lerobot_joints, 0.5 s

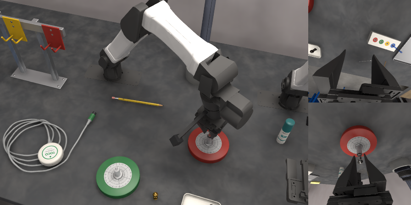R joints 55 36 67 77 70 -92, 289 59 71, -29 18 -94, -54 -84 0, 25. L joints 0 26 75 80 88 0, 397 294 111, -3 -3 -100, 0 100 -3, 75. Camera 814 34 827, -62 -15 -77, -22 97 -2
{"right_j1.pos": 55.3, "right_j2.pos": 35.9, "right_j3.pos": 67.5, "right_j4.pos": 77.5, "right_j5.pos": 70.3, "right_j6.pos": -92.4, "right_grip.pos": 33, "left_j1.pos": 0.0, "left_j2.pos": 25.9, "left_j3.pos": 75.2, "left_j4.pos": 80.5, "left_j5.pos": 88.3, "left_j6.pos": 0.2, "left_grip.pos": 100}

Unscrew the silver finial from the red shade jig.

{"right_j1.pos": 57.0, "right_j2.pos": 25.3, "right_j3.pos": 84.6, "right_j4.pos": 52.8, "right_j5.pos": 81.2, "right_j6.pos": -25.5, "right_grip.pos": 33, "left_j1.pos": 0.0, "left_j2.pos": 25.9, "left_j3.pos": 75.2, "left_j4.pos": 80.5, "left_j5.pos": 88.3, "left_j6.pos": 0.2, "left_grip.pos": 100}
